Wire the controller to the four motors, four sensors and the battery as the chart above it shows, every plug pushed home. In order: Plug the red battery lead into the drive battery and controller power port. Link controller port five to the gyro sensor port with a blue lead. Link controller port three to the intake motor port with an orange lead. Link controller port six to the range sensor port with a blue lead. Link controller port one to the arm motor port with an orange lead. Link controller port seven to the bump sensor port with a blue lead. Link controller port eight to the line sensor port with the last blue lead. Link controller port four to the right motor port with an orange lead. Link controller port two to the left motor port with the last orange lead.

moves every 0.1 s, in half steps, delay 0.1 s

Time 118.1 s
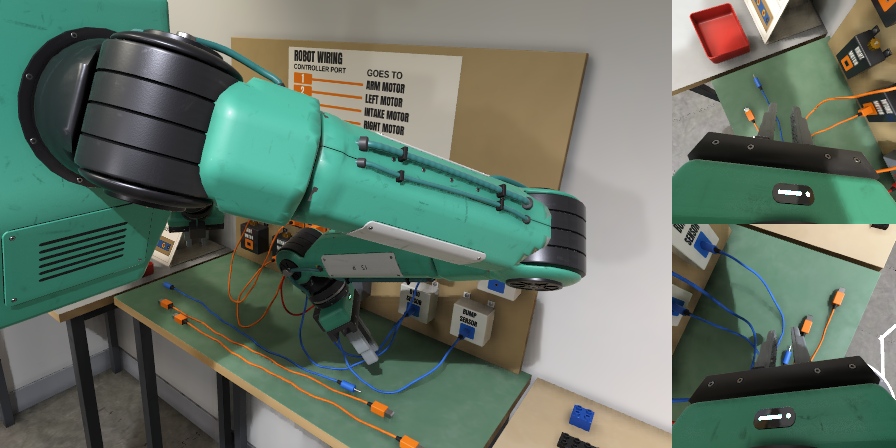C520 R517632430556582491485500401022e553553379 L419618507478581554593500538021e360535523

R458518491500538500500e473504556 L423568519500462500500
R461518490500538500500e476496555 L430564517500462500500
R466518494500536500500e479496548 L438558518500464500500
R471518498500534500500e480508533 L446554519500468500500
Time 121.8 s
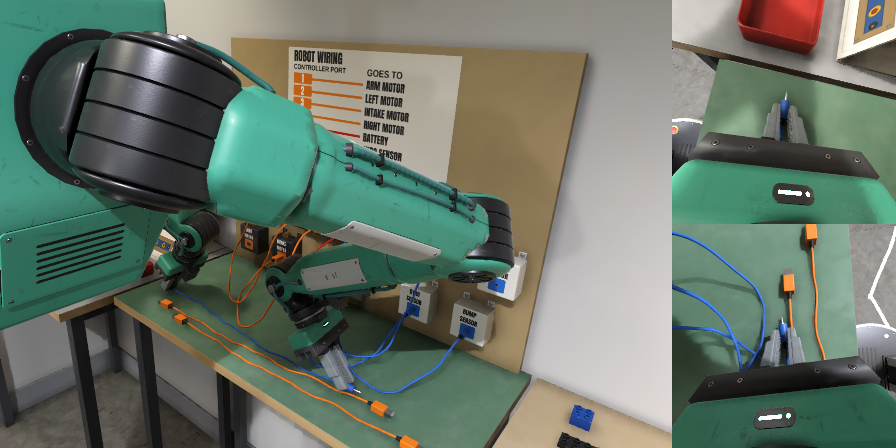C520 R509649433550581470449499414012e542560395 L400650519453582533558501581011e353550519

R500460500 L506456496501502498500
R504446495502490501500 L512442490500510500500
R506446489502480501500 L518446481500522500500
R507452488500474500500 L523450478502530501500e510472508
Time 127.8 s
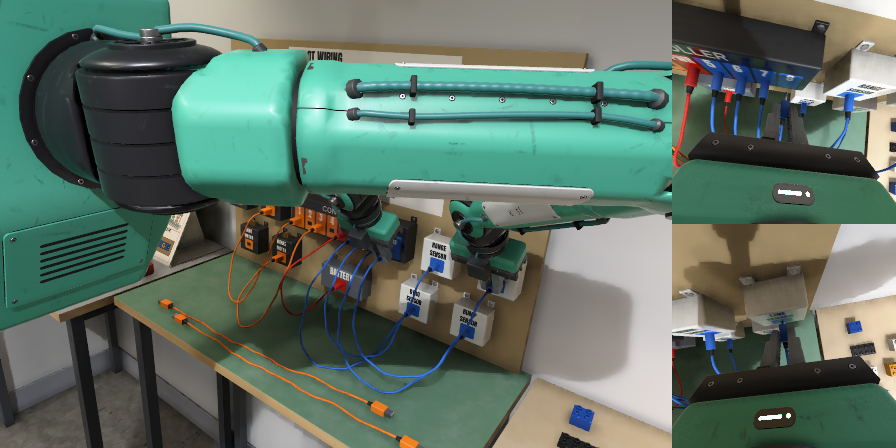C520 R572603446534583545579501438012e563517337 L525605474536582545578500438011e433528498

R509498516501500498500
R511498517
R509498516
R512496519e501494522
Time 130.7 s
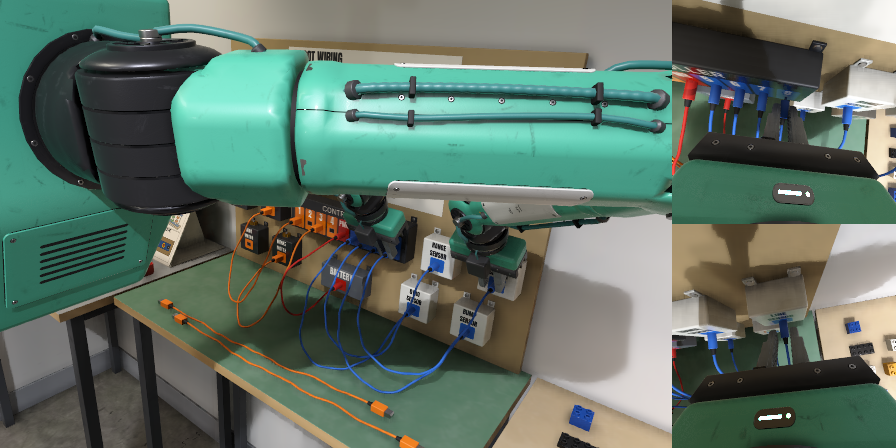C520 R571602445534582545579501438019e563517336 L528605478535583544578500438011e433528498

R494492494 L508498513
R494490494 L511498517
R492492493 L511498517
R499500502 L497498501500500500500
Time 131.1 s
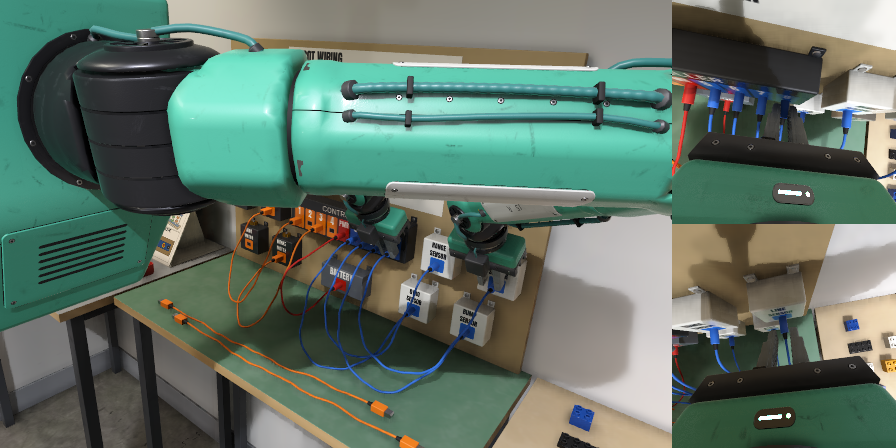C520 R570600443534582545579501438019e563517334 L529605479534583544579500438011e433528498

R502504505 L497498501501500498500
hold
hold
hold
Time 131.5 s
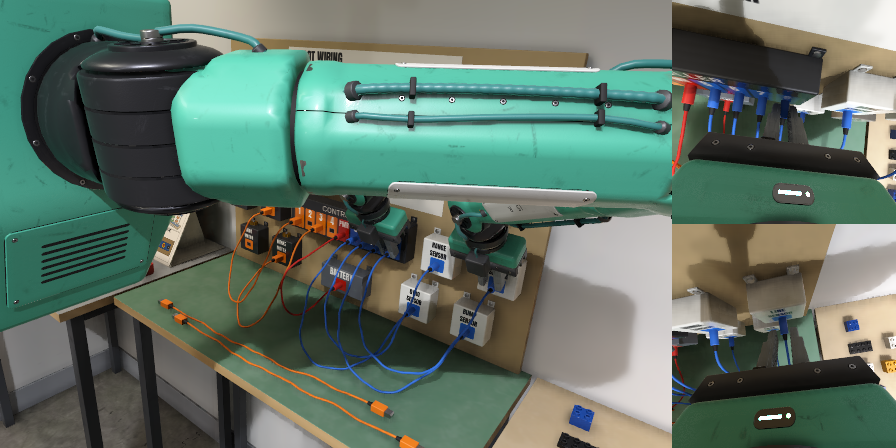C520 R571601444534583545579501438019e563517334 L529605479535583544579500438011e433528498

hold
L499498502501500498515
L499498502503500499507
hold
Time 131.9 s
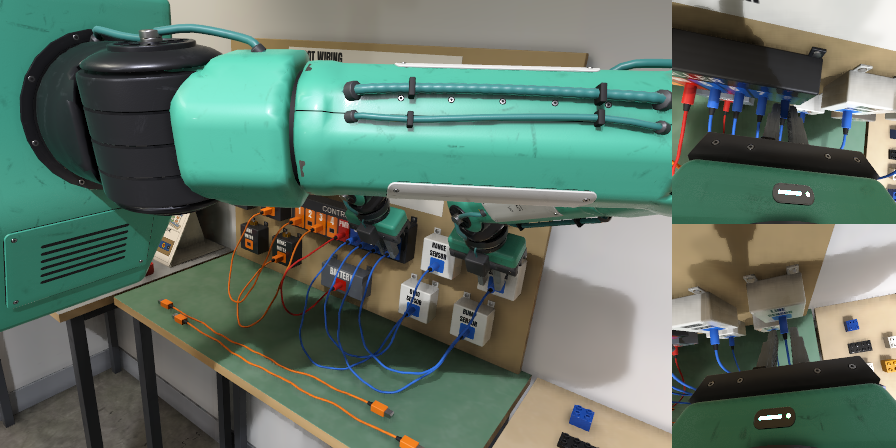C520 R570600444534583545579501438019e563517334 L529604479535583544579500438024e433528498

hold
R494496498 L494494498501500498504
R489482490 L487480489
R480464478501500498500 L478464479501500498503
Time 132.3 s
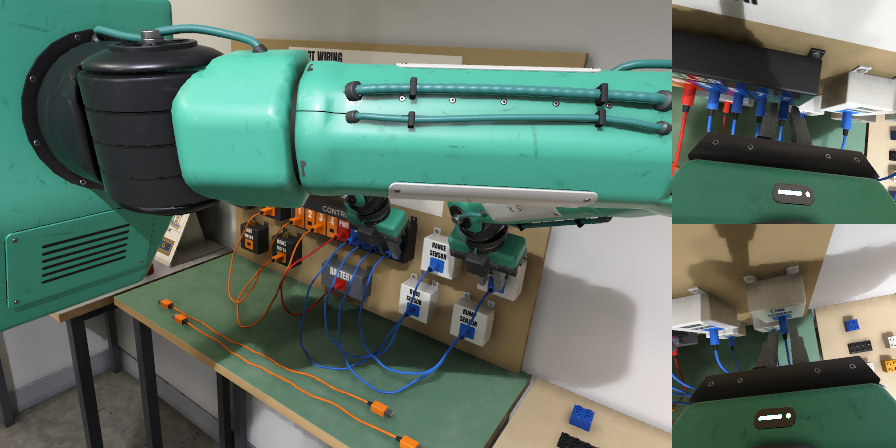C520 R570600444534583545579501438019e563517333 L529604479536582545579500438022e433527498

R468464469501504496500 L449462482503498499500
R458478468499508497503 L419468494503492499500
R457494472498518499500 L404480508500480500500
R459504477500528500500 L400488517500468500500
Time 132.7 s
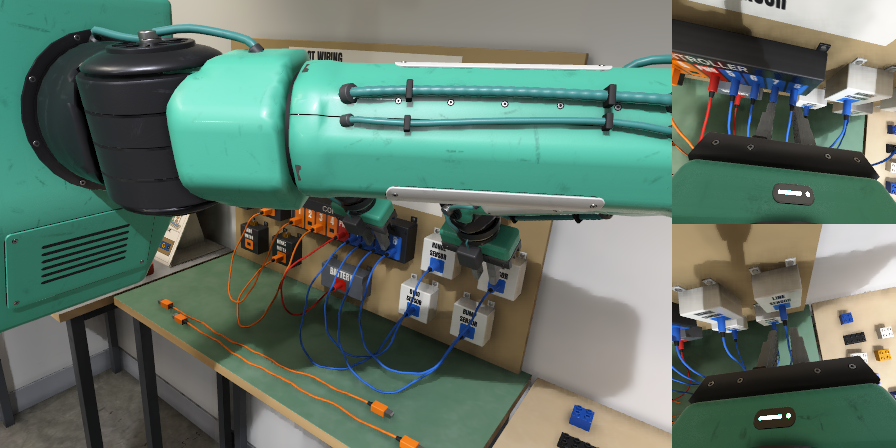C520 R564595438537582543576500435022e562517329 L517597476535581547581500441026e426522504

R461510478500532500500 L395494520500464500500
R460512475500532500500 L388496521500464500500
R458510474500532500500 L384496522499464502500
R456512476500530500503e503504544 L384496522499464502500
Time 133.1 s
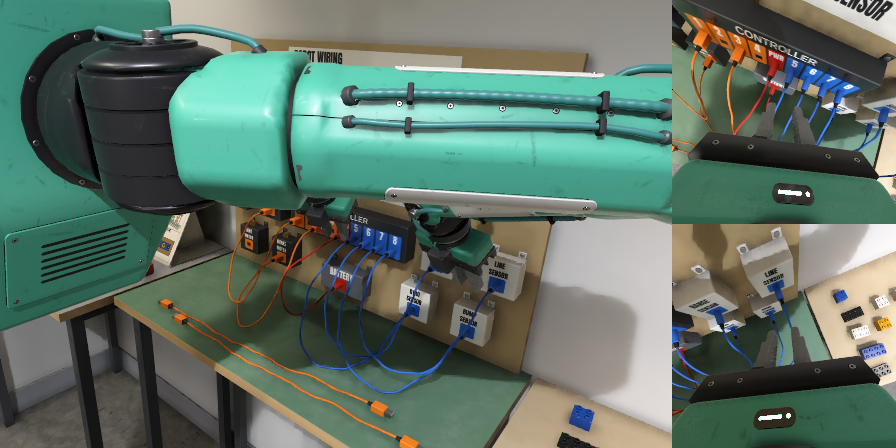C520 R556597433546582534559500419022e563519334 L496596481522581554593499463026e416521511

R458514476499530497500e504510548 L384500522500466500500
R458518476498530499500e503516550 L384506522500466500500
R455524477500532500500 L384512522499464502500
R454526479500532500500 L384518520499464502500
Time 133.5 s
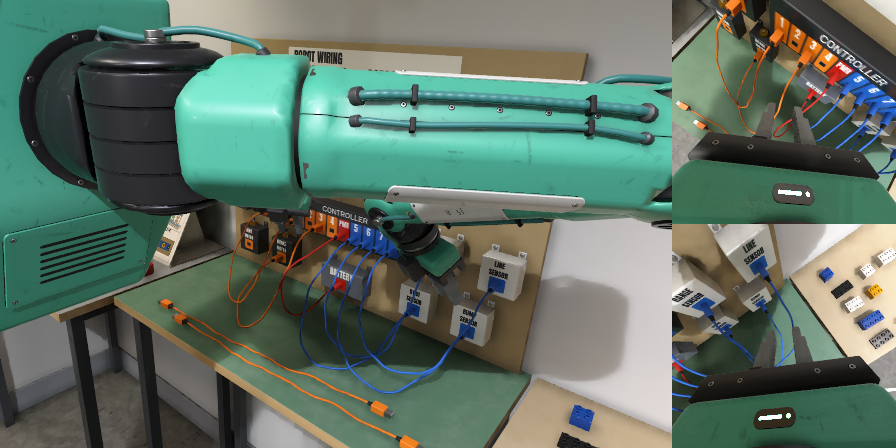C520 R547601428553582523540500408025e564522343 L472596486509581558599499486026e403523517

R456530480498534499500 L388528517500462500500e442514519
R457532483498534499500 L393534514500460500500e452504515
R459536485500534500500 L400540513500460500500e458510510
R460540486500536500500 L404546512500462500500
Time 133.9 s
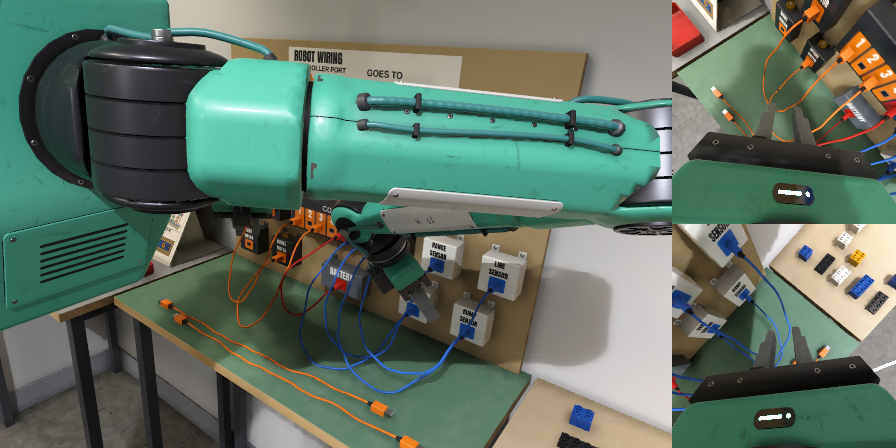C520 R538607425557582509516500401025e563529356 L450602490493581558599499513026e392525521

R460544488500536500500 L407554509499462502500
R459544490500534500500 L409560510499460502500
R461546490500534500500 L412562509500460500500
R461546490500536500500 L417560506500462500500
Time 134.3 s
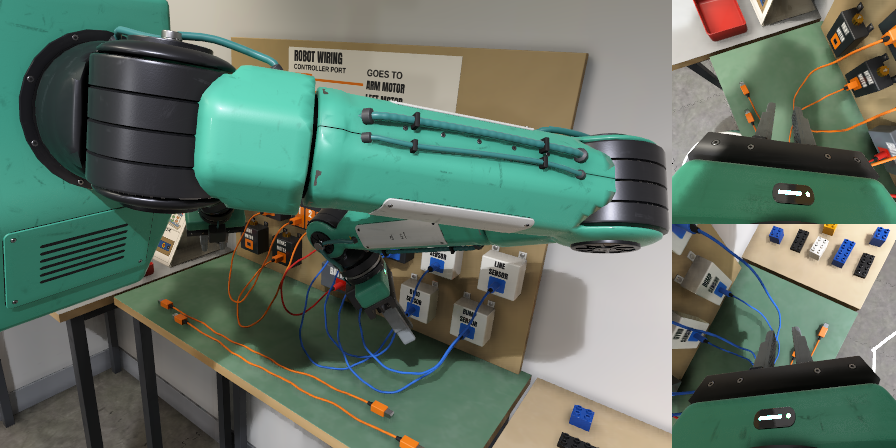C520 R530617422557582494491500400025e560539366 L431614493476581553591500541026e380534523

R463544491500536500500 L426556505500462500500
R467542490500534500500 L432554505500462500500
R473542492500532500500e481530534 L437554505500464500500
R475546493500530500500e482518538 L441556504500468500500
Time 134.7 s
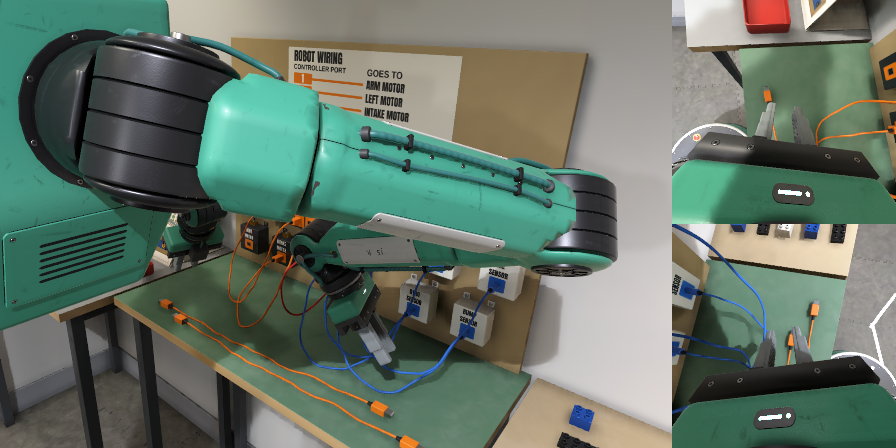C520 R523627421554582480465499406025e556548374 L416626495462581545577500564026e370542522

R482552496500526500500e482522532 L453560506500472500500
R492560499500524500500e482534519 L469564510501474498500
R502552501502520501500e487530508 L486556510501478498500
R504538499502514501500 L495540507500484500500
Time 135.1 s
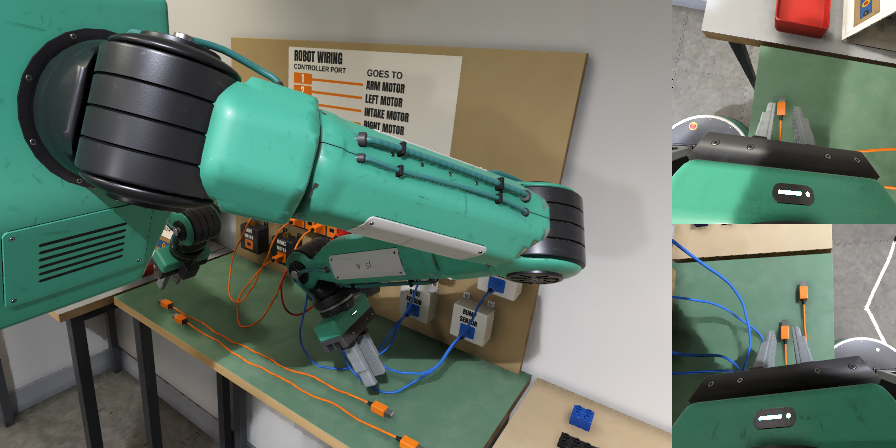C520 R520638421549582470448499415025e553554378 L407639497454581536562500579026e365549521

R504520499500508500500 L501520503500492500500
R501508498 L500506500
hold
hold
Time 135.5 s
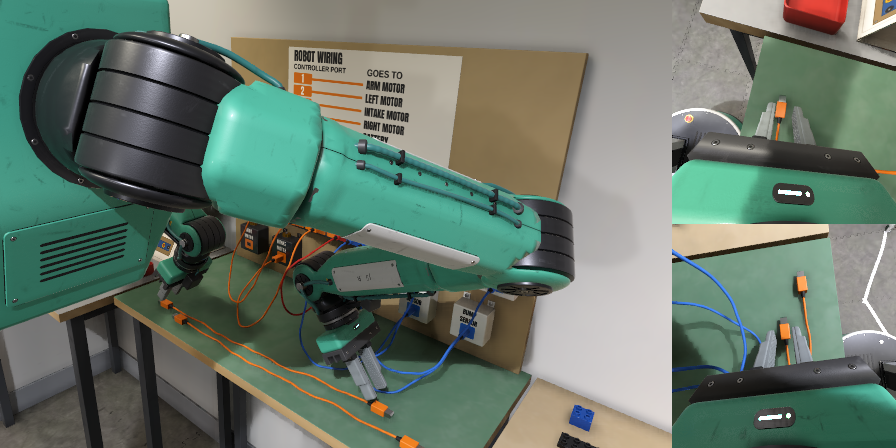C520 R521643421547582467444499417025e552555379 L407643498452581533557500582026e365550520

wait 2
R501498498 L501498498
R503498499 L501496496
hold
R501498498
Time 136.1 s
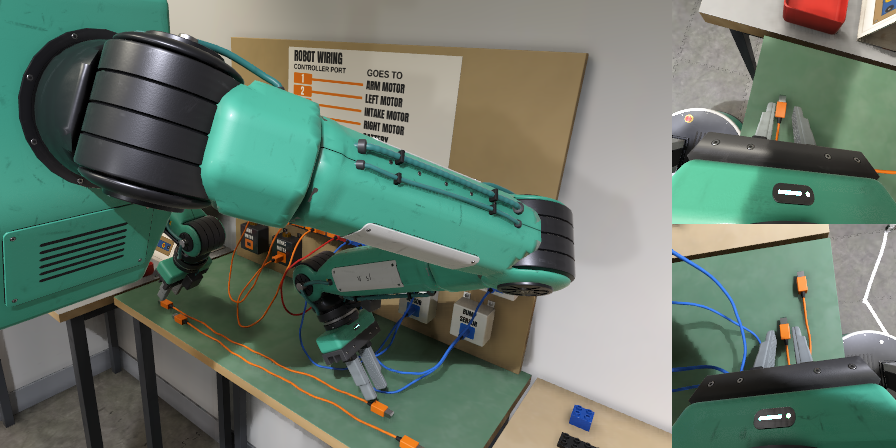C520 R521642421548582467444499417025e552555378 L408643497452581533557500582026e366550520

hold
hold
R502512494502502501500 L497512497
R505526493502504501500 L493526495499500497500
R503532492 L493530495
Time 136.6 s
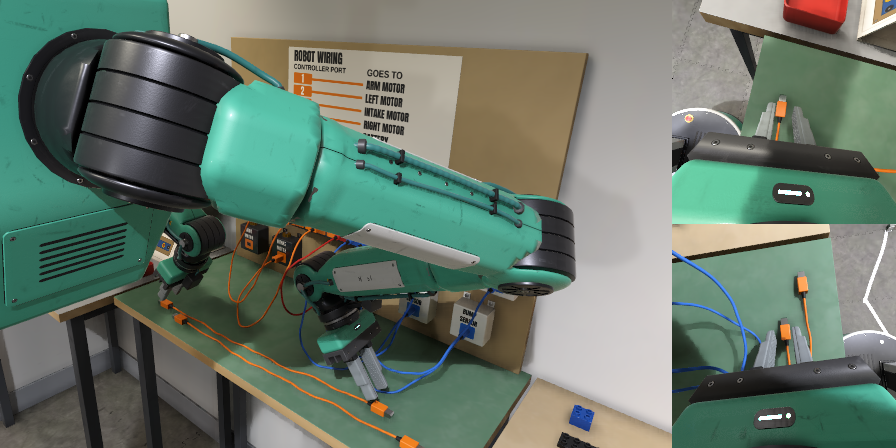C520 R521644420547582467443500418025e552556378 L407645497452581533557500582026e365552520

R499526497 L496526499
R498520499 L498520499
R500514500 L500514500
hold
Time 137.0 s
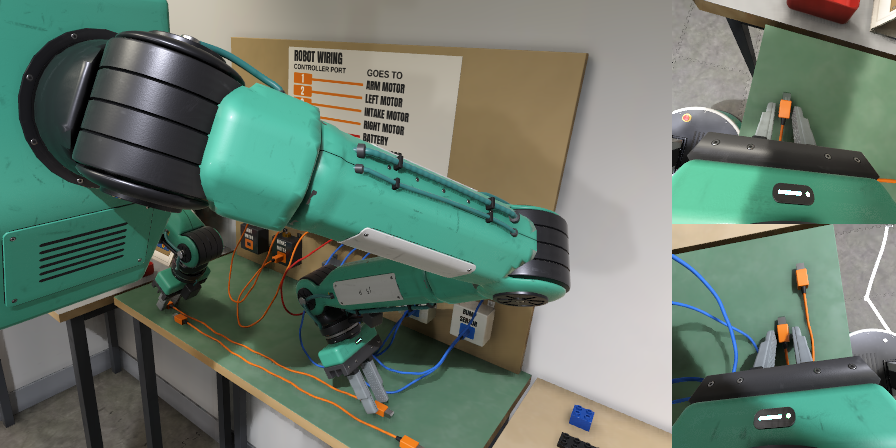C520 R522650420547582467442500418025e551559378 L407650497453582533557500582026e366554519

hold
hold
R499502497500502500476 L501506498501502498474
hold
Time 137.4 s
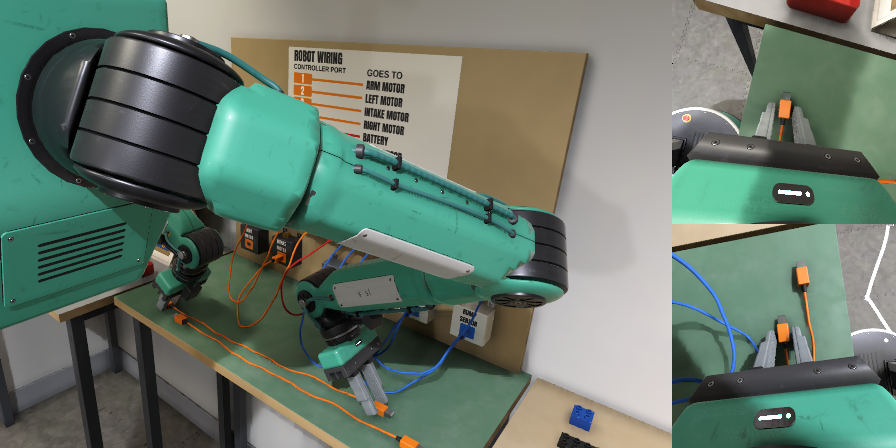C520 R522650420547582467442500418022e551559378 L407650497452582533557501582025e366554519

hold
hold
hold
hold
R499478502 L502482501
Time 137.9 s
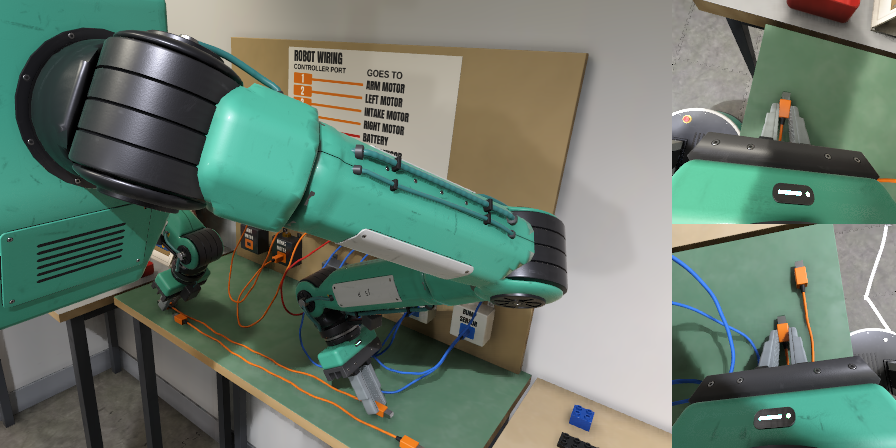C520 R522650420546582466442500419015e551559378 L407650497452581533558500582015e366554519

R498454506502498501500 L504458501
R496442511502488501500 L505444504501512498500
R493444512501478498500 L504444506500524500500
R494450517499470497500 L505450510500532500500
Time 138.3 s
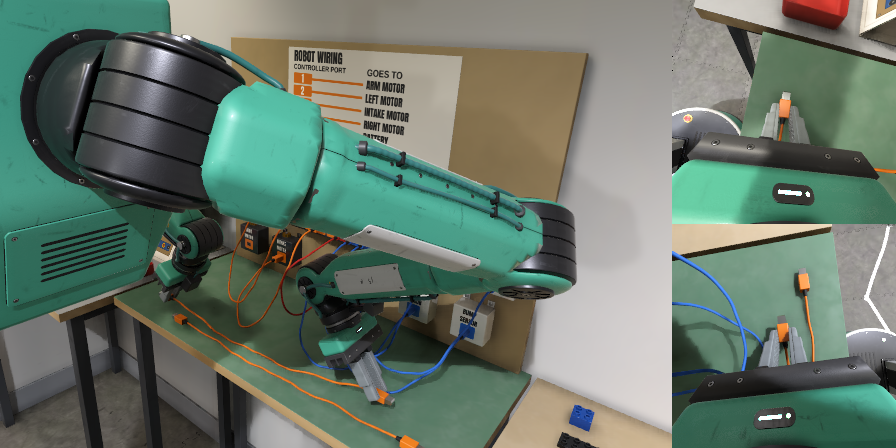C520 R521641422548582470447500415015e553553378 L408642498456582536563499578015e364548521

R494454523500466500500 L508454513500536500500
R492456527500464500500 L507456515500536500500
R487454529500464500500 L509456516499538502500
R477452534500466500500 L511458517500538500500
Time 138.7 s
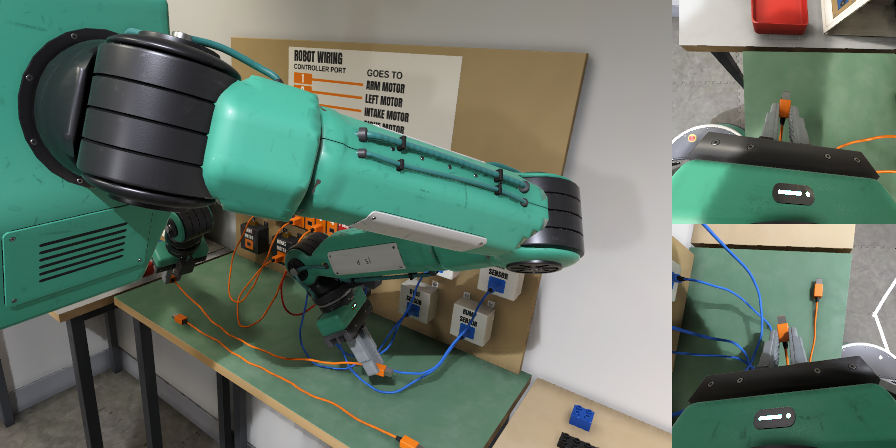C520 R520632427554582483469500405015e554546381 L409632501467582546581500559015e361540523

R470450542500466500500 L512460519500538500500
R464452547501464498500 L511464523502538501500
R462456548501464498500 L511472523502536501500e483460505
R456458550500464500500 L511474523500536500500
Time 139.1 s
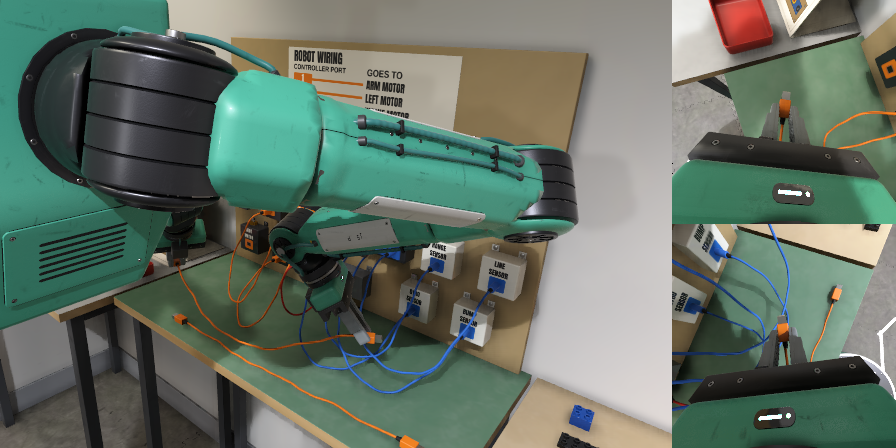C520 R514622436557582498495501400015e552540389 L412625505481582553594500535015e357532524

R451456553500464500500 L513476522500538500500
R445454557500464500500 L513476524500538500500e457480495
R442454562500464500500 L515478524500538500500e450490492
R443456563500466500500 L514480526500538500500e448492490
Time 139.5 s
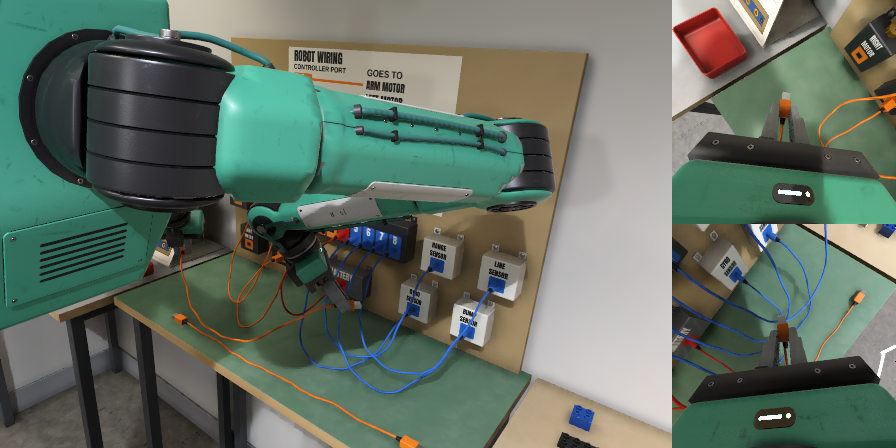C520 R504613448556582512521500402015e548534400 L415620511496583556600500508015e349527523

R447458559500466500500 L516482527500538500500e451492489
R454462558502464501500 L516486525500538500500e447496487
R457468559501464503500 L518492526502538501500e457496489
R462470569500464500500 L523500532502538501500e462504488
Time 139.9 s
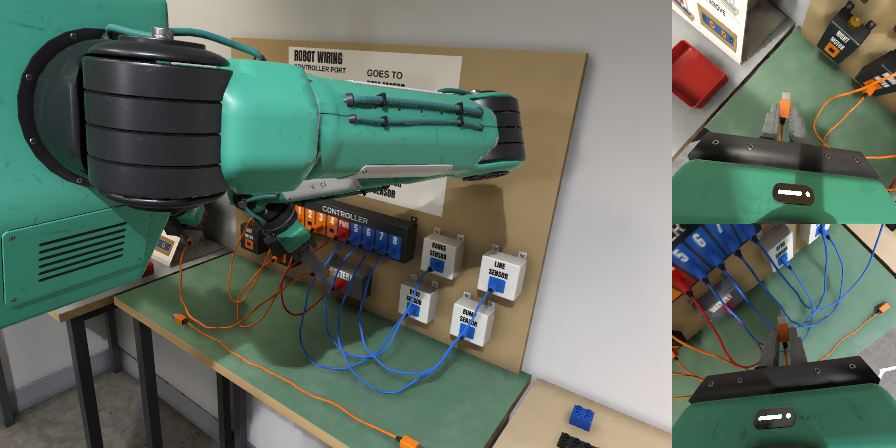C520 R493605462551582526545500411015e543528408 L419617516512583555598500480015e338525521

R467474580500466500500 L528512540500536500500e472510490
R479482592502466501500 L534532548500536500500e487514495
R494492598501464503500 L540544553500538500500e497526497
R507502592502464501500 L541550551500538500500
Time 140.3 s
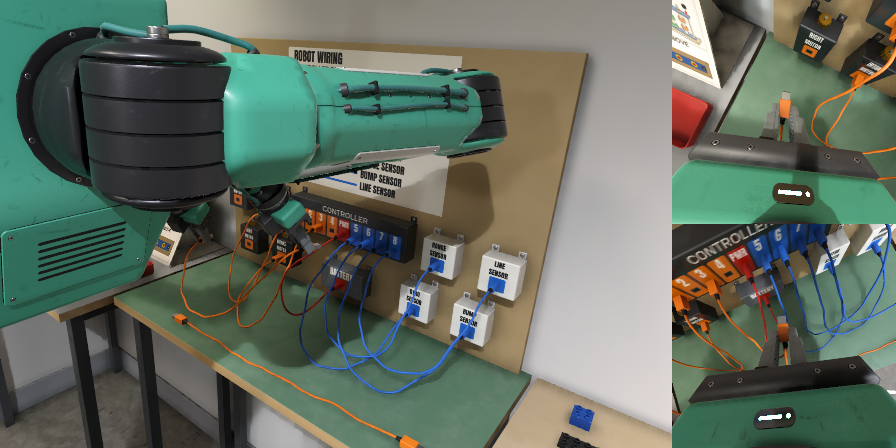C520 R487600480543582538566500425015e538523414 L425622526526582550589500455015e335529519

R511506581502468501500 L542546549501534498500e512524502
R516510567502480501500 L543538552501522498500e526528505
R521514554 L541530551e539522510
R522514538500498500500 L536520543e541514510
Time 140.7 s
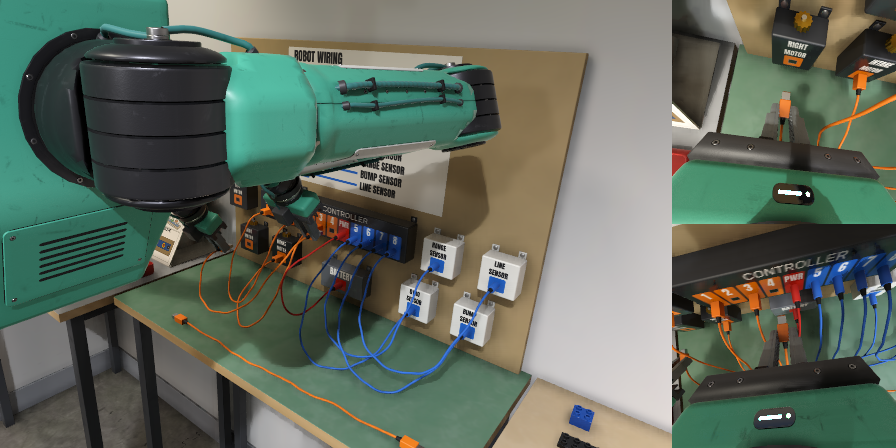C520 R490602497535582545579501438015e537523415 L434631537536582544578499438015e339534520

R520510522 L527510531
R510502508 L514502514
L504498501
R499498496
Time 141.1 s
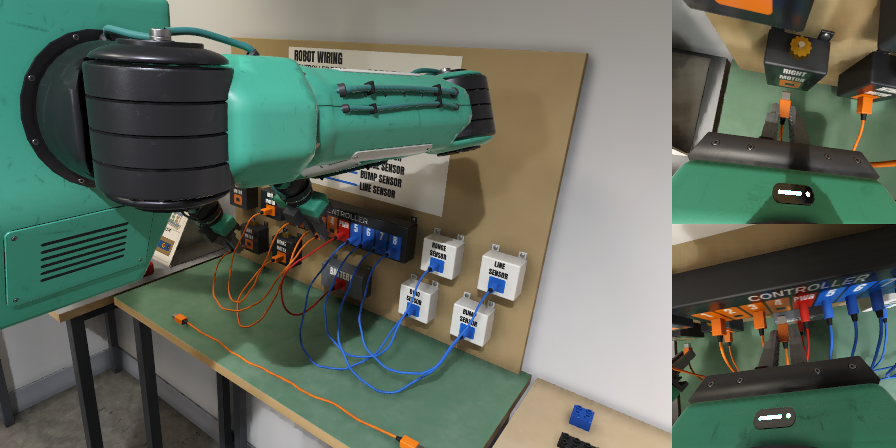C520 R493604502535582545579500439015e536524416 L439634543536582544578499438015e343535521

hold
hold
hold
hold
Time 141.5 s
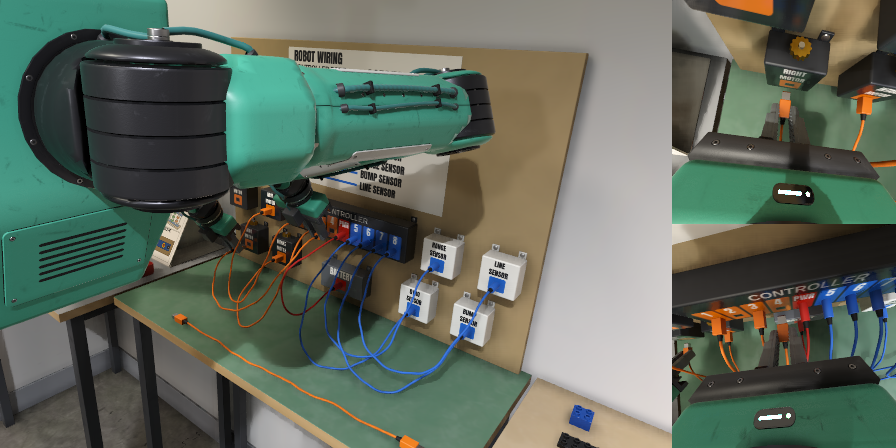C520 R493604502535582545579500439015e536524416 L439634543536582544578499438015e343535521

R501498496
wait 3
L501496498
L503492497
R499498496 L505490498
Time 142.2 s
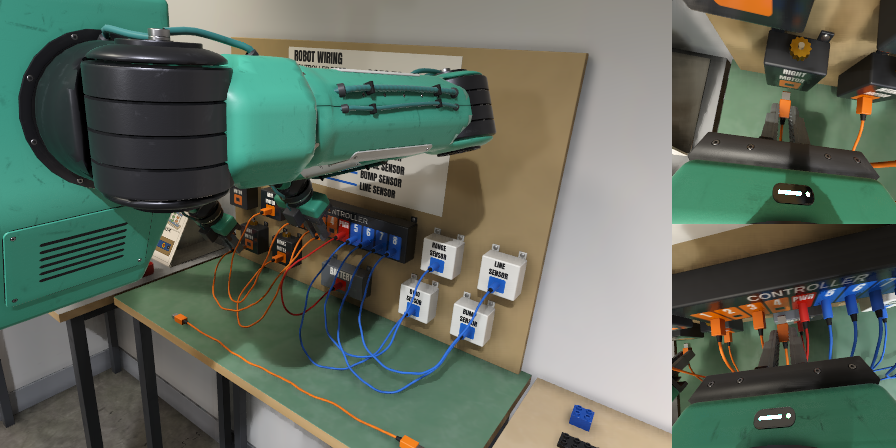C520 R493604502535582545579500439015e536524416 L439633543536582544578499438015e343534521

L506492500
L507496505
L506498506
L508498507
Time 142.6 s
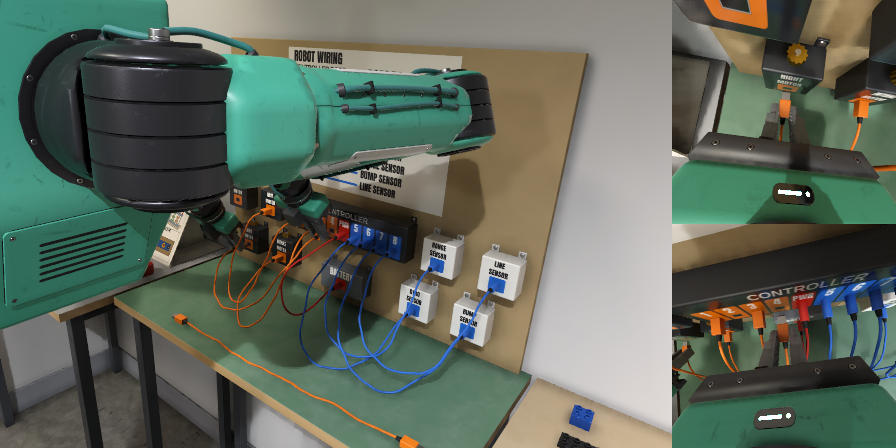C520 R493604501535582545579500439015e537524416 L440633544536582544579499438015e344534521

L509496505
L507496505
L507496505
L506496506
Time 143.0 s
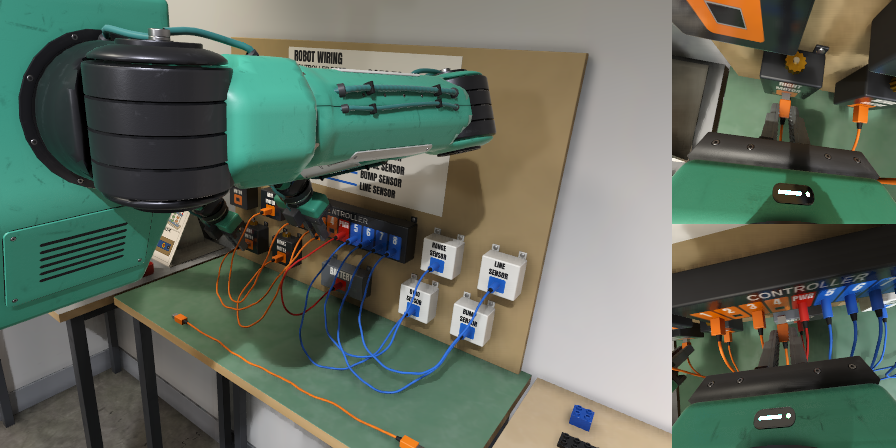C520 R493604501535582545579500439015e537524416 L442633545536583544578499438015e346534522

L507496509
L509496510
L509496510
L510496512
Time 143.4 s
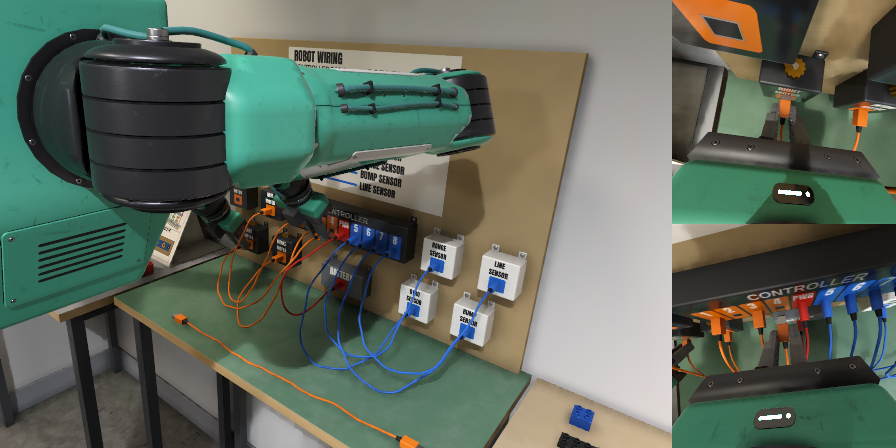C520 R493604501535582545579500439015e536524416 L443633546535583543579499438015e347534522

L512496515
L512496515
L514496516
L501498498500500500500
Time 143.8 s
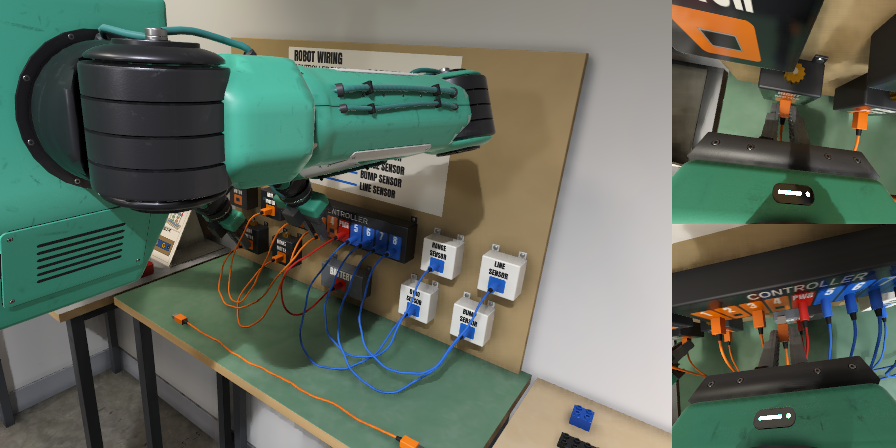C520 R493604501535582545579500439015e536524416 L443633547535583543578499438015e348533522

L501498498503500499500
hold
hold
hold
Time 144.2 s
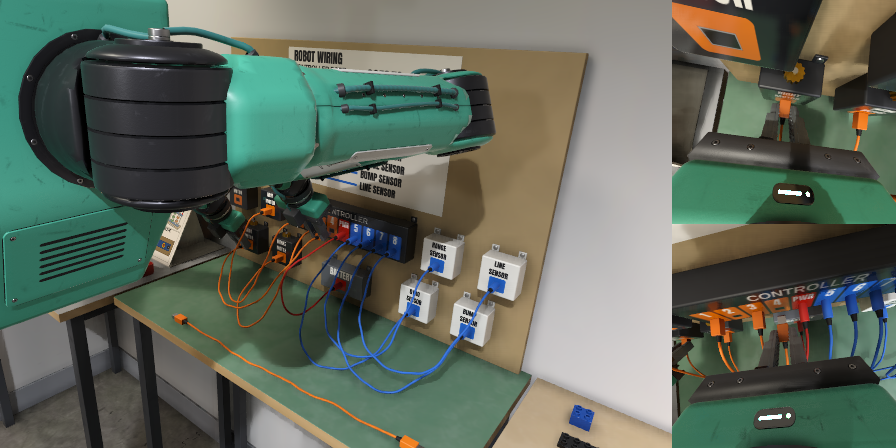C520 R493604501535582545579500439015e537524416 L443633547535583544578499438015e347534522

hold
L501498498
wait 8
R501498498 L501498498500500500514
R502496501 L501496498500500500507
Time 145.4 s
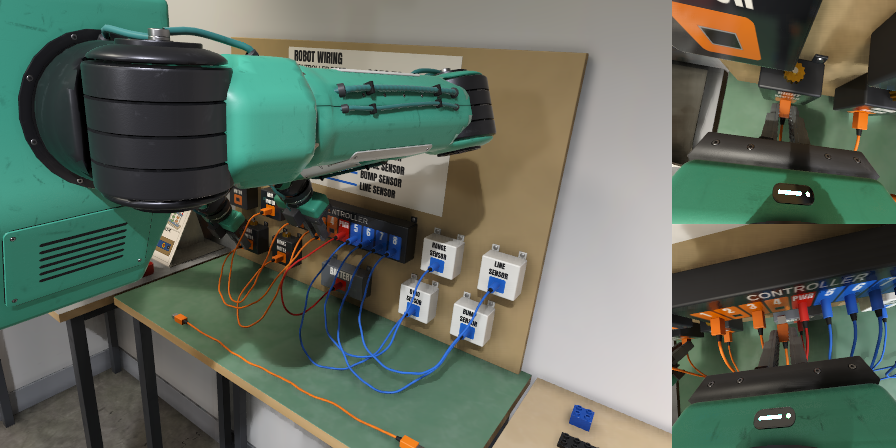C520 R493604501535582545579500439015e536524416 L443633547535583544578499438015e347534522

R505496504
R506496506
R506496506
R504496506
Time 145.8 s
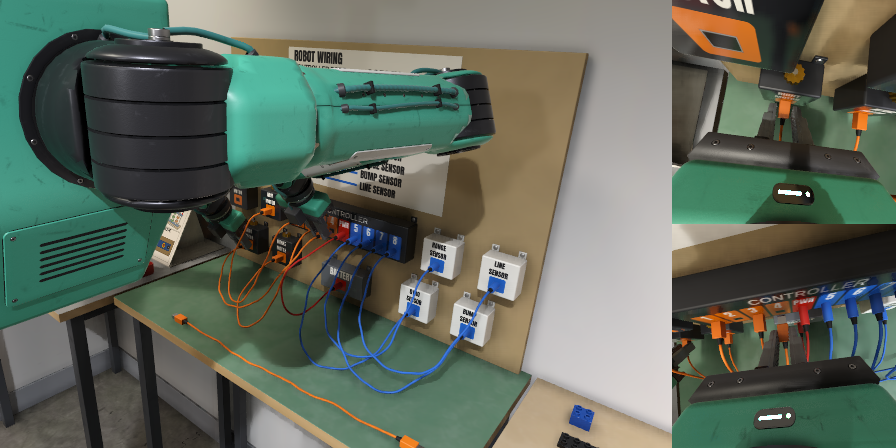C520 R494604503535582545579500439015e536524416 L443633547535583544578499438022e347534522

R506498506
R507498505
R507498505
R508498507 L498494495
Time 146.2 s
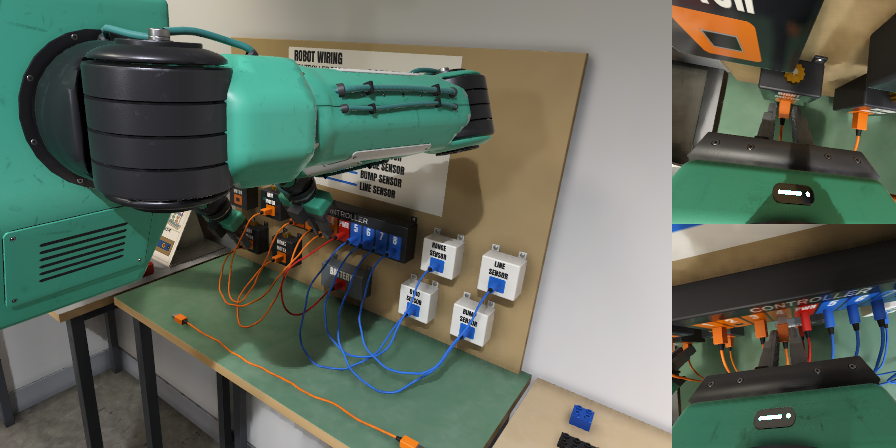C520 R495604504535582545579500439015e536524416 L443633547535583544578499438022e347534522

R508498507 L495492492
R508498507 L495490490
R509498510 L495492492
R512498513 L495492492
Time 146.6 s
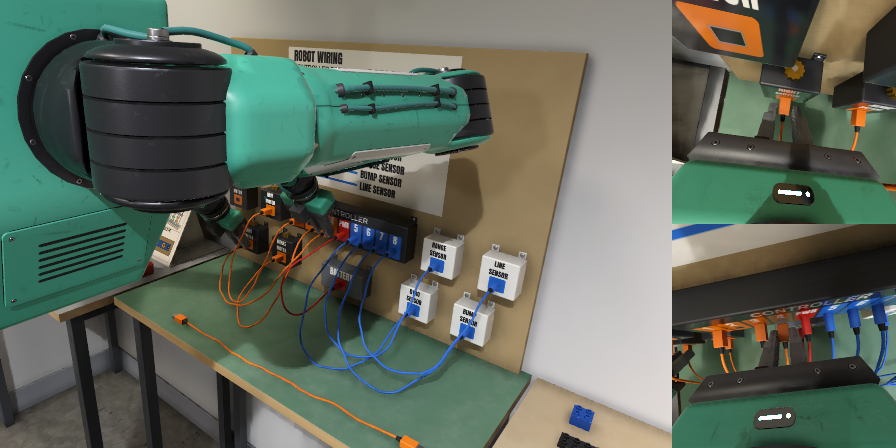C520 R496604505534583545579500439015e536524416 L442631546536583544578499438022e345533522

R514498514 L495492492
R512498513 L497492490
R514498516 L497492490
R517498519 L496492492
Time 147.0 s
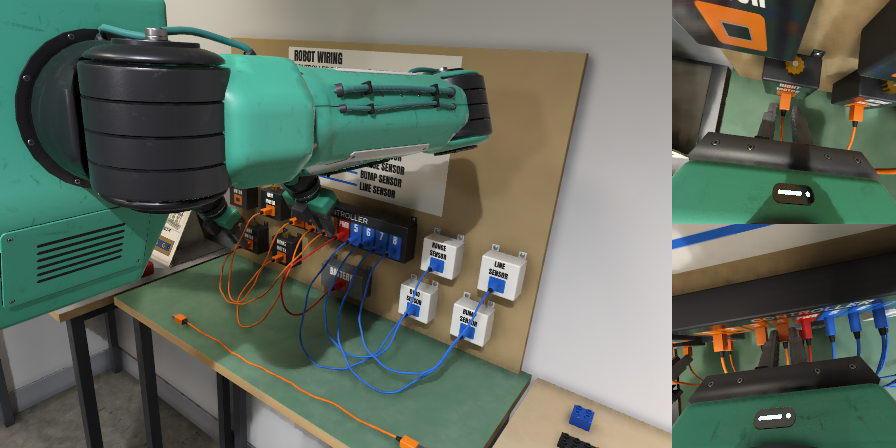C520 R497604506534583544579500439015e536524417 L441630544536583544578499438022e344533521

R503500499503500499500 L503502503
hold
hold
R502498501
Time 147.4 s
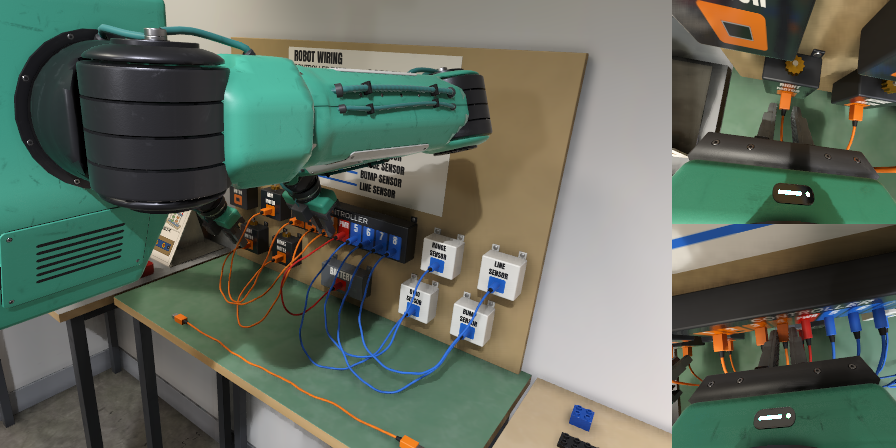C520 R497604506535583544579500439015e536524416 L441630545535583544578499438022e344533521

hold
hold
R501498498500500500500
hold
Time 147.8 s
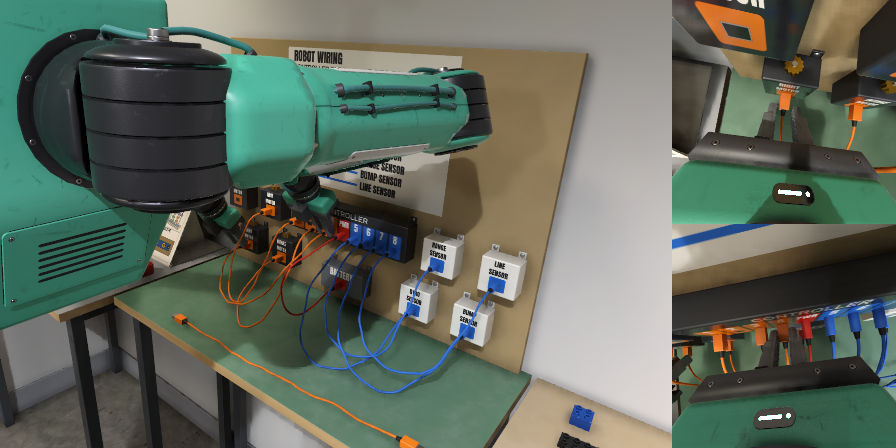C520 R497604506535583544579500439015e536524417 L441630545535583544578499438022e344533521

hold
hold
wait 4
R499498496500500500515
R499498496500500500507
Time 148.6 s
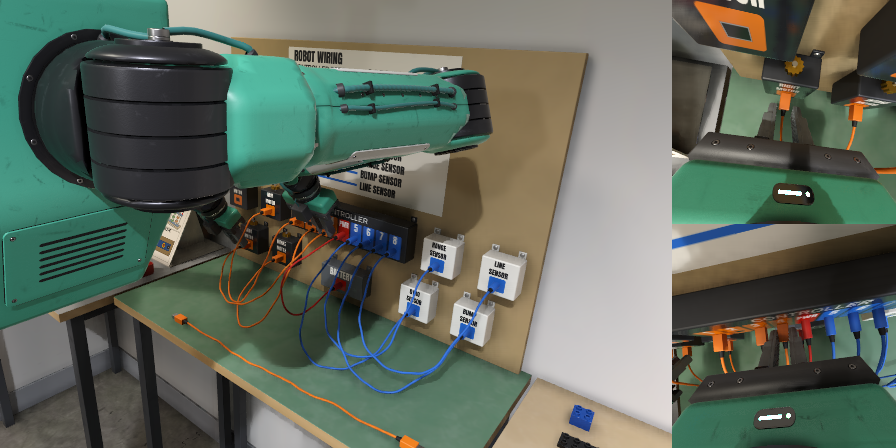C520 R497604506535583544579500439015e536524416 L441630545535583544578499438022e344533521

hold
hold
L499496496
R495484490504500499500 L489488483503500499500
